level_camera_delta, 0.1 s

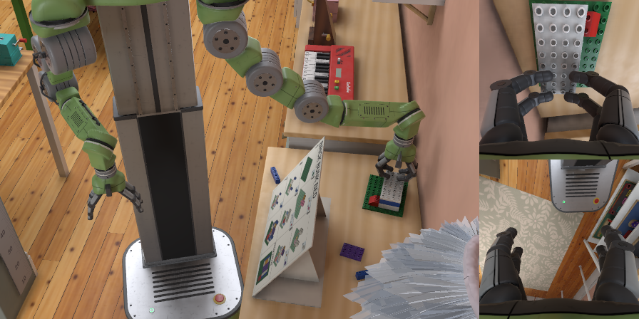R -396 1271 1163, 0 100 0, 98 0 18, 126, tips 18 -74 147, 18 74 147, -18 74 147, -18 -74 147. L 478 1326 1338, 0 100 0, -95 0 32, 21, tips 19 21 131, 18 -16 131, -18 -16 131, -18 16 131. Base. Camera 2109, -1 68 73, 100 2 0

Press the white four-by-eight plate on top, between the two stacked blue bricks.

R500500500t500500500r500500500 L500500500500500500492t500496500i500505500m500505500r500495500 B500500500
